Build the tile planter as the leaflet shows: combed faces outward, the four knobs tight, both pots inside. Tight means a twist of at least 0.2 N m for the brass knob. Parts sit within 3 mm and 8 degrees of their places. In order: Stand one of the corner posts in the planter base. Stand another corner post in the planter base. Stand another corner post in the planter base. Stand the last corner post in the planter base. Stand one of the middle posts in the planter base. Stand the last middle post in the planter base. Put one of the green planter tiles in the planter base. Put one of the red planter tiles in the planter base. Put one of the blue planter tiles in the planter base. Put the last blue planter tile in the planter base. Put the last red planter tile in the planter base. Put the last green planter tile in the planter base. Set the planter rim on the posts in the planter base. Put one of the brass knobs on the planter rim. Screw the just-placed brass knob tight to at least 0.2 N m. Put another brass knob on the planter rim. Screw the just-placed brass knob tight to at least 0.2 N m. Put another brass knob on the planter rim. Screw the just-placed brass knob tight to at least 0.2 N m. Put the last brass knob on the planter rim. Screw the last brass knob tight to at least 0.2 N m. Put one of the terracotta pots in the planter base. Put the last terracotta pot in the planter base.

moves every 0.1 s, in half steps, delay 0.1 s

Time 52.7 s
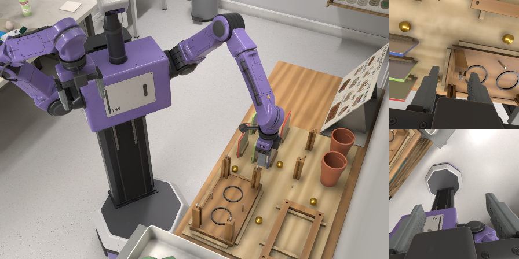C546 R422716489500600500410500456094e360705524 L565816518500600499454499411046e531716580

L668524563e573566521
L648538557e565570512
L620550547e554568503
L577558530e539558496
L543558517
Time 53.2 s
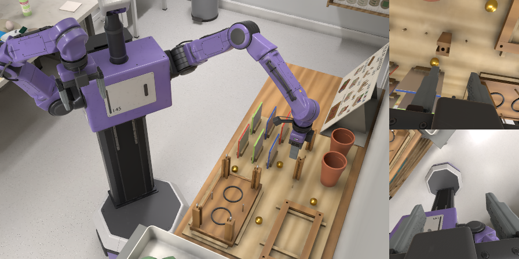C546 R422716489500600500410500456094e360705524 L595820529499600500454499411046e545728584

L518542507
L506524502
hold
hold
hold
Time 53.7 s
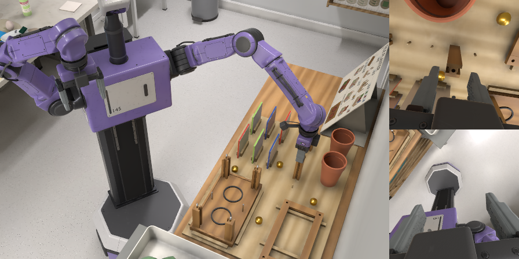C546 R422716489500600500410500456094e360705524 L600828531499600500454500411046e548734583

hold
L500520500
L499542502
L499572502
L499590502
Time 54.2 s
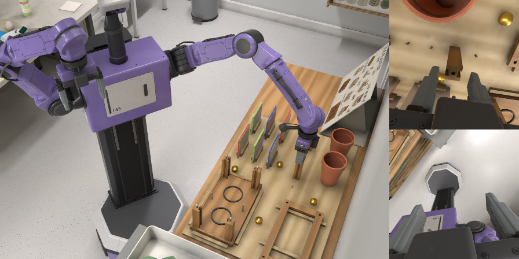C546 R422716489500600500410500456094e360705524 L600832531500600500454500411046e548735583

L500588500
L500572500
L500546500
L499524502
L500510500
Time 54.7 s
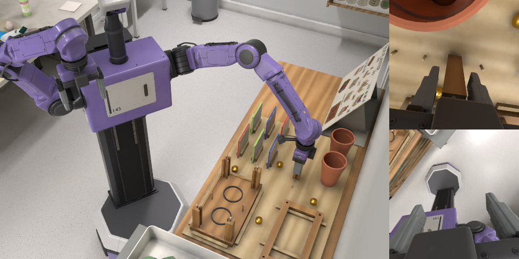C546 R422716489500600500410500456094e360705524 L600846531499600500454500411046e551743579

L500504500498500499460
L500502500500500500460
L500500500500500500468
hold
L500496500
L500474500
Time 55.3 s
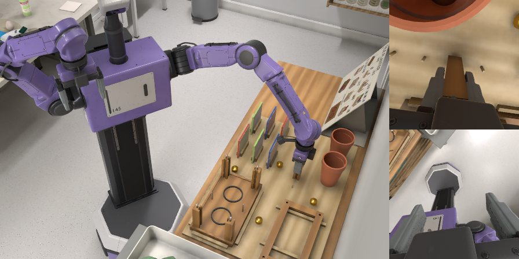C546 R422716489500600500410500456094e360705524 L600847531500600500454500411030e551744578

L500444500
L498402499
L491372495
L469372477e468430520
L443392459e462436505
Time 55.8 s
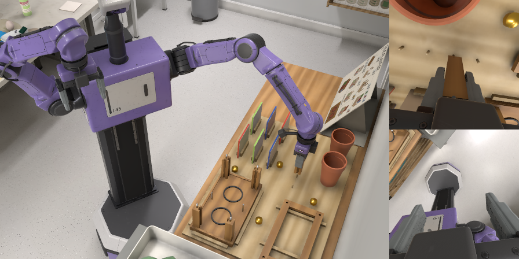C546 R422716489500600500410500456094e360705524 L600835530500600499455499411030e549736581

L411430432e456448482
L385462410
L367484398
L359494394
L358498393
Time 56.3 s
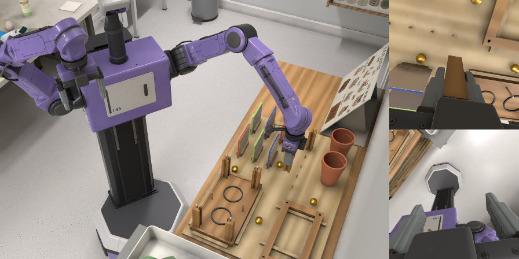C546 R422716489500600500410500456094e360705524 L583820518500600500455500411030e540726578

L358500393
L359500394e438498433
L365502399e441506436
L385516413
L410530431
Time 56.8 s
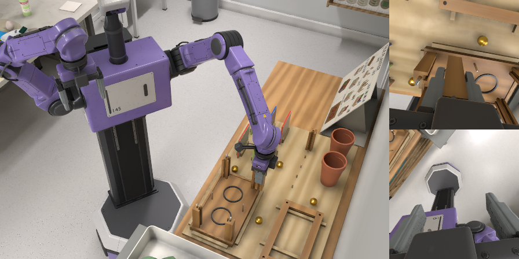C546 R422716489500600500410500456094e360705524 L555820497500600500455500411030e526724564

L442544457
L469548477
L488538493
hold
hold
